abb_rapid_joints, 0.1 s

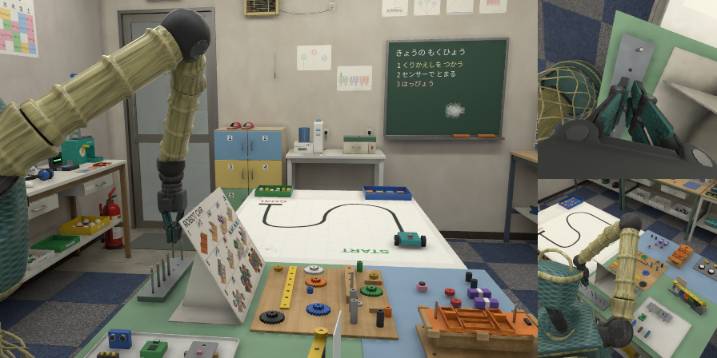R joints 126 15 39 117 -66 -42 33, 611 -13 864, 0 0 -100, 68 -73 -1, 7. Torso joints 613. Base. Camera -64 -1298 1309, 63 76 -18, 77 -64 -1
MoveAbsJ [126.4,14.6,38.9,117.4,-66.5,-42.4,32.8], vmax, fine, tool0;
g_MoveTo 6.5;
Set_torso [612.5];
Set_base [0.0,0.0,0.0];

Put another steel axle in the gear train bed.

MoveAbsJ [125.6,13.9,38.1,117.1,-67.5,-41.2,33.5], vmax, fine, tool0;
g_MoveTo 0.0;
Set_base [0.1,0.0,0.0];
